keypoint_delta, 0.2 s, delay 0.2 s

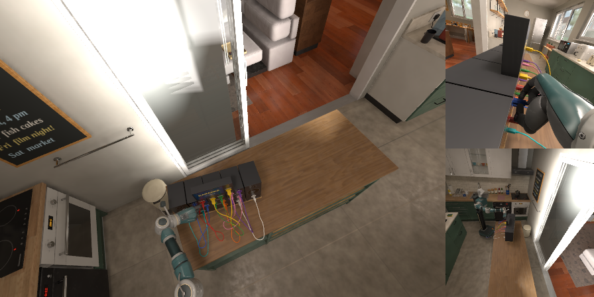R -322 1146 330, 19 83 52, 95 -28 10, 1, tips 15 35 106, 19 57 108, 7 45 63, -10 43 56, -22 42 51. Base. Camera 2213, -12 84 53, 99 14 0

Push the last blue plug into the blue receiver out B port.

R499500500496502501504499502t500499500i500501500m500500501r500500500l501499500 B500500501
